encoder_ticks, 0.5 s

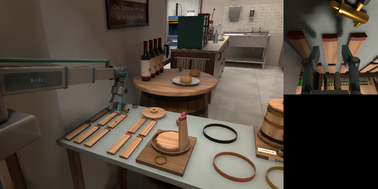R joints 6 79 147 147 -2 -104 -5, 691 -72 47, -43 0 -91, 0 -100 0, 48. Torso joints 702. Base. Camera -225 -718 557, 84 42 -36, 44 -90 -2
2112,2951,147,147,2021,860,1985,48,702,0,0,2048

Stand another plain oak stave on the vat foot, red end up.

2111,2930,150,150,2022,881,1987,48,702,0,0,2048
